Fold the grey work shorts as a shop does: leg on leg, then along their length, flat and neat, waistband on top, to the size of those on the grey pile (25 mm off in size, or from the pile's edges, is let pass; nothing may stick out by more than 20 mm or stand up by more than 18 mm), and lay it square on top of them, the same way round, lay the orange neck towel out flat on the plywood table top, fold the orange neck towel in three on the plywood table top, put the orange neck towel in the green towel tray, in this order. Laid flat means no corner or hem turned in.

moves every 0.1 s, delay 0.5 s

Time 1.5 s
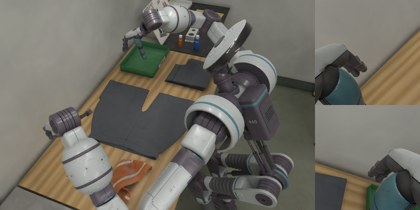C544 R468715573501600500420501560119t521486652i530630654m506630655e577694624 L402727422501600500580499440119t521513652i530370654m506370654e480743340

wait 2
R500501500 L500501500
Re501498500 Le502499500
Re502496500 Le503498500
Re503494500 Le504497500
Re503494500 Le504498501
R500501500e504492500 Le505497501
Re504492500 Le506496501
Re504491500 Le506496501
Re504491499 L500501500e507496501
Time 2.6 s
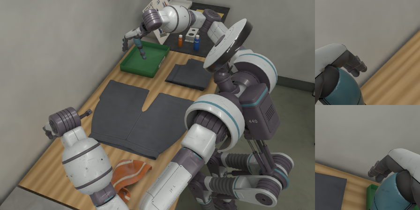C544 R468715573501600500420501560119t521486652i530630654m506630655e578693624 L402727422501600500580499440119t521513652i530370654m506370654e481742340

R500501500e504489499 Le507495501
Re504489499 Le507494501
Re504490499 Le507495501
Re504490499 Le507495502
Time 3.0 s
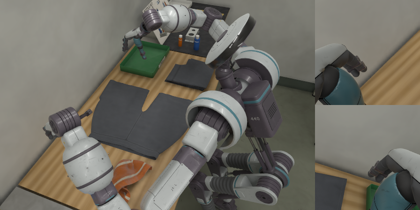C544 R468715573501600500420501560119t521486652i530630654m506630655e579690624 L402727422501600500580499440119t521513652i530370654m506370654e482741340

Re504490499 Le508494502
Re504488499 Le508493502
Re504488499 Le508493502
R500501500e504488499 Le508493502
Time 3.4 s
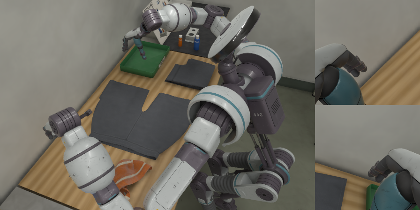C544 R468715573501600500420501560119t521486652i530630654m506630655e580686623 L402727422501600500580499440119t521513652i530370654m506370654e485739340

Re504488498 L500500500e508492502
Re504487498 Le509492502
Re504486498 Le509492502
Re504486498 L500500500e509492502
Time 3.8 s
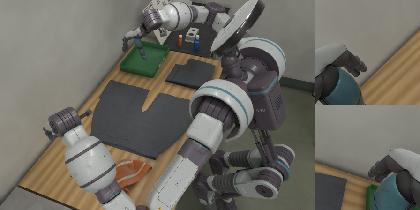C544 R468715573501600500420501560119t521486652i530630654m506630655e582680623 L402727422501600500580499440119t521513652i530370654m506370654e489736341

R500500500e504486497 L500500500e509492503
Re504486497 L500499500e509491502
R500499500e503488498 Le507492502
R500500500e503492498 L500500500e505495501
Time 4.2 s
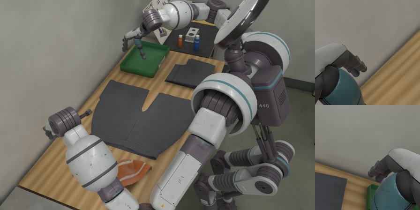C544 R468716573501600500420501560119t521486652i530630654m506630655e584675622 L402727422501600500580499440119t521513652i530370654m506370654e493733342

Re502494499 Le503496501
L499498500
hold
L500499500
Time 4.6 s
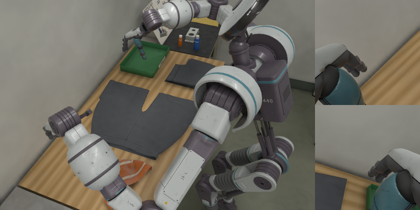C544 R468715573501600500420501560119t521486652i530630654m506630655e585669621 L402727422501600500580499440119t521513652i530370654m506370654e496730343

hold
hold
hold
hold
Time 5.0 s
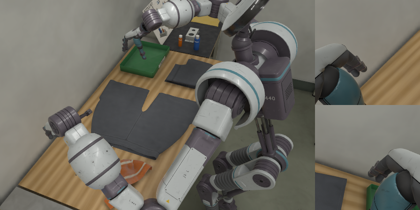C544 R468716573501600500420501560119t521486652i530630654m506630655e586668621 L402727422501600499580499440119t521513652i530370654m506370654e497729343

R500499501 L499499502 B499500501
R500499503 L497499504 B498499502
R500499505500501500500 L496499506500501500500 B497499503
R500499506 L495499508 B495498504
R499499508500501500500 L493499510 B494498506
R498499509500501500500 L491499512500501500500 B493497507
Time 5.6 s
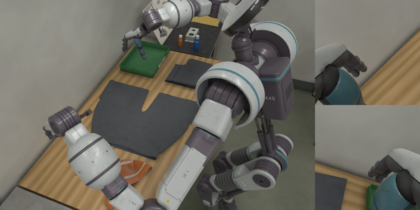C544 R468715573501600500420501560119t521486652i530630654m506630655e586668621 L402727422501600499580499440119t521513652i530370654m506370654e497729343

R498499510500502500500 L490499514501502500500 B492497508
R498500512500502500500 L489500516501502500500 B490497509
R498500514500502500500 L487500518500502501500 B489497511
R498499514500502501500 L486499520500502501500 B488496512
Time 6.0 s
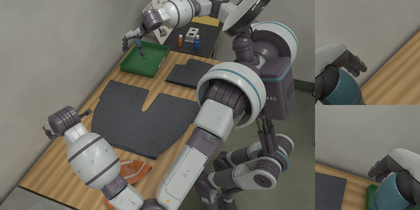C544 R468715573501600500420501560119t521486652i530630654m506630655e586668620 L402727423501600499580499440119t521513652i530370654m506370654e497727342

R498499515500503501500e504497501 L485499522500503501500 B487495513
R498500517501503500500 L484499523501503500500 B486495513
R498499519501503500500 L483499524501503500500 B486495514
R497500519500503500500 L483501525501503500500 B485495514
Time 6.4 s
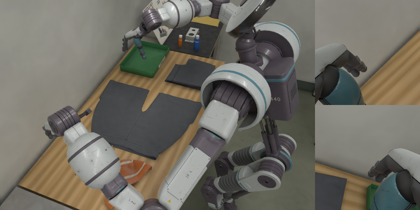C544 R468715573501600499420501560119t521486652i530630654m506630655e587668619 L402727423501600500580499441119t521513652i530370654m506370654e498723341

R496499519500503500500 L481500526500503501500 B485494515
R497500520500503500500 L481499527500503501500 B484494516
R498500521500503501500 L481499528500503501500 B484494516
R497500521500503501500 L481499528500503501500 B483494516
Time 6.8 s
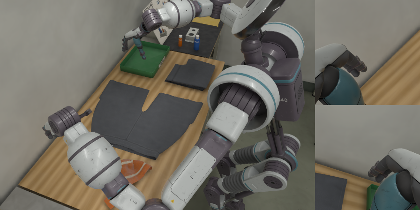C544 R468715573501600500420501560119t521486652i530630654m506630655e588668617 L402727422501600499580499440119t521513652i530370654m506370654e500720340

R497499520500503500500 L480500528501503501500 B483494516
R497500520500503500500e503497501 L480499528501503500500 B483494517
R497500521500503500500e505496502 L480500528500503500500 B483494516
R496500521500503500500 L480499528500503501500 B484494516
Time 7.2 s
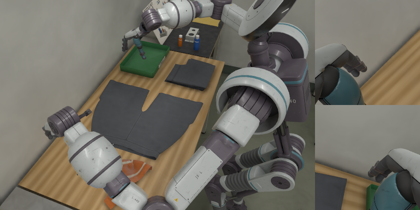C544 R467715573501600500420501560119t521486652i530630654m506630655e589668615 L402727422501600499580499440119t521513652i530370654m506370654e502720342

R497500521500503500500 L481500528500503501500 B484494516
R497500520500503501500 L481500527500503501500 B484495516
R497500519501503501500 L482500525 B485495515
R497500518501503500500 L483500523500502501500 B486495514
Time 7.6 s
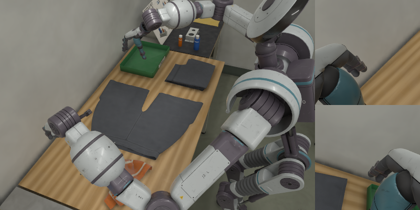C544 R468715573501600499420501560119t521486652i530630654m506630655e590668613 L402727422501600500580499440119t521513652i530370654m506370654e505721347

R497499516500503500500 L483500523500503501500 B486495513
R497500516 L484500523500503500500 B487495512
R498500515500502500500 L486500521500502500500 B488496512
R498500514500502500500 L487499519500502501500 B489496511
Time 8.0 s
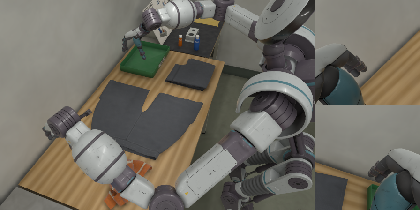C544 R467715572501600499420501560119t521486652i530630654m506630655e592668610 L402727421501600499580499441119t521513652i530370654m506370654e509720353

R498501512500502500500 L488500516500502501500 B490497510
R498500511500502500500e502497501 L489500514 B491497508
R498500509e501496501 L491500512500501500500 B492497508
R498500508501501501500 L492500511500501500500 B493497506
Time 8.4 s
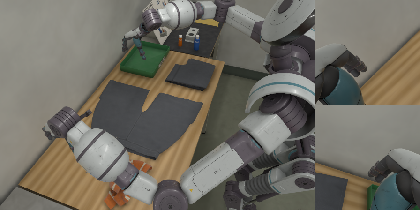C544 R467715572501600499420501560119t521486652i530630654m506630655e592668609 L403727421501600500580499440119t521513652i530370654m506370654e512719356

R499501506 L494500509 B495498505
R499498505500501500500 L495498506500501501500 B496499503
R499499503 L497500503 B498499503
hold
